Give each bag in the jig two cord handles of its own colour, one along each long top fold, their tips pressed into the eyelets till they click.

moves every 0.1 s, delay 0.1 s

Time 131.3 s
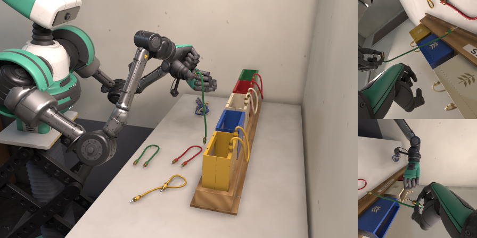C525 R516579512575566500508491599000t518536606i519556608m507545563r490543556l478542551e444613458 L534602541598510484516500599011t518471606i517435608m506456574r490460566l479461560e430634613

R525468530496490485500e515468500
R525469531496490486500e514466500 L496497505
R525469532496490486500e513464502 L491492513500498500500
R526469532496490485500e511462502 L486486522500497500500
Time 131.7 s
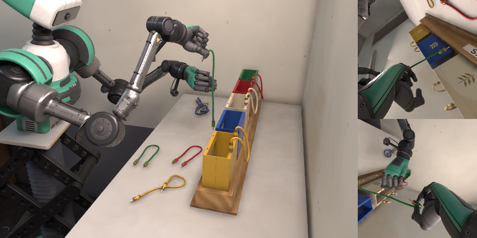C525 R527565525586550508493497600000t518536606i519556608m507545563r490543556l478542551e450598458 L533601542598510484516500599011t518471606i517435608m506456574r490460566l479461560e429634615

R526468532496490485500e509459503 L484480528500496500500
R525467530496490485500e508458508 L492477524500496500500
R525467529496490485500e507465519 L506476514500496500500
R522469524497492487500 L517481500500496500500
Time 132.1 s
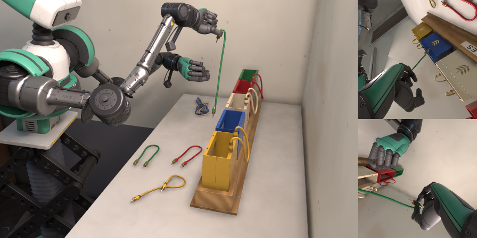C525 R537551539593531517479507598000t518536606i519556608m507545563r490543556l478542551e454581463 L528593552599510490510500599011t518471606i517435608m506456574r490460566l479461560e428633619

R517474518498493490500 L521490489500496500500
R510480511499495493500 L518496486500497500500
R504485505499496495500 L512498488
R501490502 L506499493
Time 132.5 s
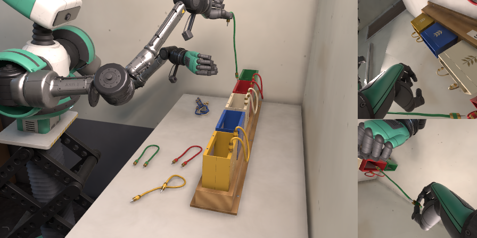C525 R544540546595520525472513595000t518536606i519556608m507545563r490543556l478542551e455574470 L536589549599511494506500600011t518471606i517435608m506456574r490460566l479461560e435631613

R500496501500499498500
hold
hold
hold
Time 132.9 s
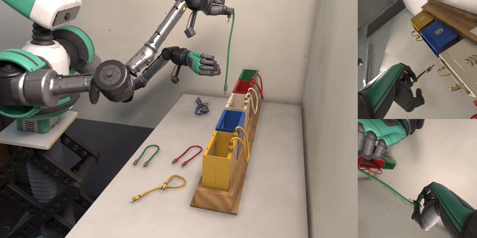C525 R544539547595517526471514595000t518536606i519556608m507545563r490543556l478542551e455574471 L537589548599510494506500600011t518471606i517435608m506456574r490460566l479461560e435630612

hold
hold
hold
hold
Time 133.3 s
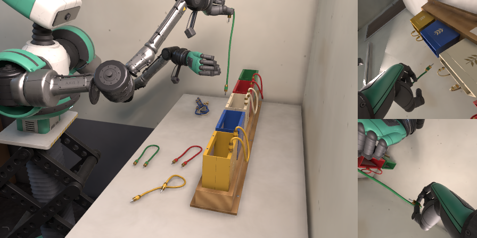C525 R544539546595517526471514595000t518536606i519556608m507545563r490543556l478542551e455574471 L537589548599510494506500600011t518471606i517435608m506456574r490460566l479461560e435630612

hold
hold
hold
hold
